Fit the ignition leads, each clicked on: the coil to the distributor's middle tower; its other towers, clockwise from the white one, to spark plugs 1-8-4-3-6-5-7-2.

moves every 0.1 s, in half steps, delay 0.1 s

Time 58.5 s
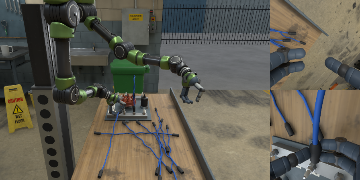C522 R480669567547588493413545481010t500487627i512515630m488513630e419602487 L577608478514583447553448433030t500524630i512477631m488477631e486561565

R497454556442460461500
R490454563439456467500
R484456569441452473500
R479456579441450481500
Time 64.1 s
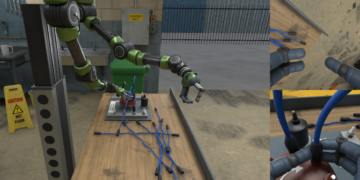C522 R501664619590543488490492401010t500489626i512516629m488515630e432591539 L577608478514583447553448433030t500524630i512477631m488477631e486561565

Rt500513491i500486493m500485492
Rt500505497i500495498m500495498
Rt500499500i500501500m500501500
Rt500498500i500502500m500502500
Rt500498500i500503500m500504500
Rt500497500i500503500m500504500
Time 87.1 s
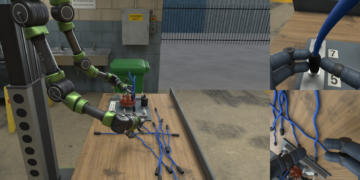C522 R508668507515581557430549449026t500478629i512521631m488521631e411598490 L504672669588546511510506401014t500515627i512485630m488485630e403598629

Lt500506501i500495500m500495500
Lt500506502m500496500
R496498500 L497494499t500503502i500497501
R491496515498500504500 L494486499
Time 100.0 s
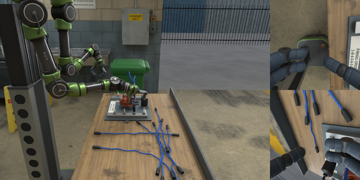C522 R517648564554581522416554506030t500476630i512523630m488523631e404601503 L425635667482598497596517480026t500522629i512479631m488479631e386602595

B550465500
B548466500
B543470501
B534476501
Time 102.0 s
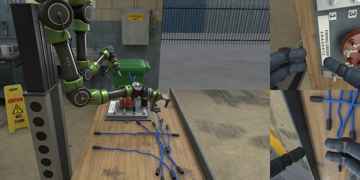C522 R550649542553582523416553506030t500476630i512523630m488523631e435601481 L457635644481598497596518480026t500522629i512479631m488479631e417602574

R496528498e500530500 L496528498e500530500
R496548498e500546500 L496546498e499546498
R497560499e503552501 L496560498e499552498
R499564498e503554501 L499562498e499554498
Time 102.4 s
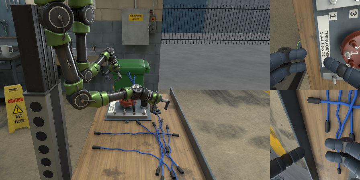C522 R550653541553582523416553506030t500476630i512523630m488523631e435605481 L457640644481598497596518480026t500522629i512479631m488479631e417605574

R499558498e501554502 L499558498e500554500
R499552498e500554500 L499552498e500554500
R497546499e500554500 L497548499e501554502
R497538499e499554498 L497538499e502554503
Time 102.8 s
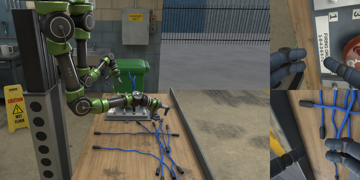C522 R550664541553582523416553506030t500476630i512523630m488523631e435614481 L457650644481598497596518480026t500522629i512479631m488479631e417615573

hold
hold
hold
L498500497
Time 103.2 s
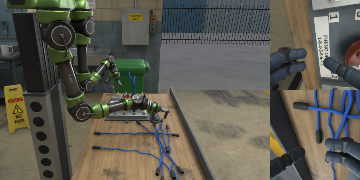C522 R550669542553582523416553506030t500476630i512523630m488523631e435621481 L457655644481598497596518480026t500522629i512479631m488479631e417622574

hold
hold
R499498510504502507500
R502496522508506514500
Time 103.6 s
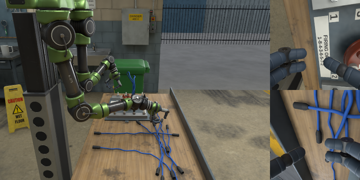C522 R550669542553582523416553506030t500476630i512523630m488523631e435621481 L457655644481598497596518480026t500522629i512479631m488479631e417622574

R506490543516512525500
R508486561523518537500
R509482579530522552500
R510480591535522560500
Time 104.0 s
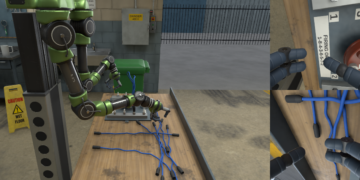C522 R551668548544586526410541515030t500476630i512523630m488523631e440619485 L457655644481598497596518480026t500522629i512479631m488479631e417622574

R509484593536522565500
R509496586534518561500
R507530560524512542500
R504562533
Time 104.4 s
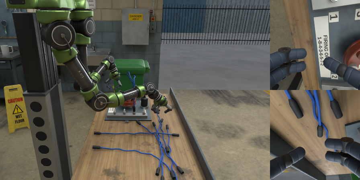C522 R552666564516590541405502532030t500476630i512523630m488523631e456612497 L457655644481598497596518480026t500522629i512479631m488479631e417622574

R499574513504502507500
R497558507
R497534502
hold
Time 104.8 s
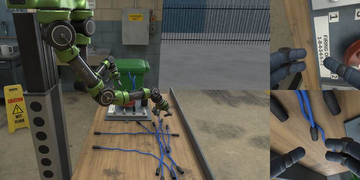C522 R552676569508589545407491534030t500476630i512523630m488523631e462608501 L457655644481598497596518480026t500522629i512479631m488479631e417622574

hold
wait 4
R500498496
hold
hold
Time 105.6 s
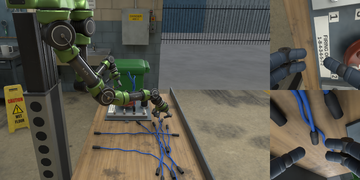C522 R552679569508589545407491534030t500476630i512523630m488523631e462608501 L457655644481598497596518480026t500522629i512479631m488479631e417622574

hold
R497510507493500497500
R497522514487500494500
R497534521483498492500
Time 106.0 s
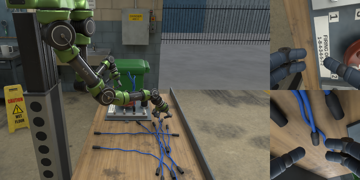C522 R552680569509589544406493535030t500476630i512523630m488523631e462608501 L457655644481598497596518480026t500522629i512479631m488479631e417622574

R498538523483498492500
R498538520
R499534517493500497500
R502532511
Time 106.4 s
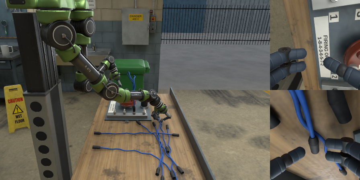C522 R552686573512593536406499534030t500476630i512523630m488523631e466603508 L457655644481598497596518480026t500522629i512479631m488479631e417622574

R503526508
R500518504
hold
hold
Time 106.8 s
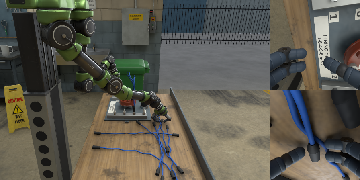C522 R553691575513593535406500534030t500476630i512523629m488523631e471598513 L457655644481598497596518480026t500522629i512479631m488479631e417622574

Ri500501502
hold
Rt500505500i500498502m500496500
R500498496i500497502m500495500
R500494496t500505500m500495500
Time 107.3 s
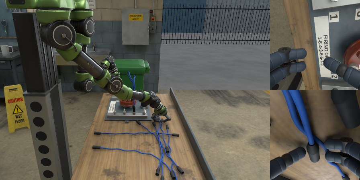C522 R553691575512593535406500534026t500478630i512522629m488522631e471597513 L457655644481598497596518480026t500522629i512479631m488479631e417622574

Rt500505500i500496501m500495500
R500496496t500505500i500495500m500495500
Rt500505500i500495500m500495500
Rt500500499i500494500m500495500
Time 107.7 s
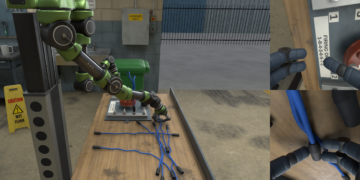C522 R553690575512593535406500534016t500484630i512519631m488516631e471598513 L457655644481598497596518480026t500522629i512479631m488479631e417622574

Rt500499499m500499500
Ri500494499
R499492498i500493499
R499484498m500501500
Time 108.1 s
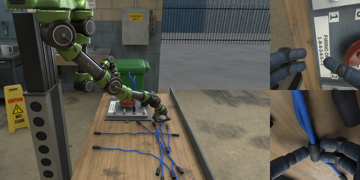C522 R553690575513593535406500534015t500483630i512516632m488514631e471598512 L457655644481598497596518480026t500522629i512479631m488479631e417622574

R499470498i500493499
R496462498t500504498i500495497m500497498
R496458498t500514492i500489493m500489495
R496458498t500521485i500483488m500483491
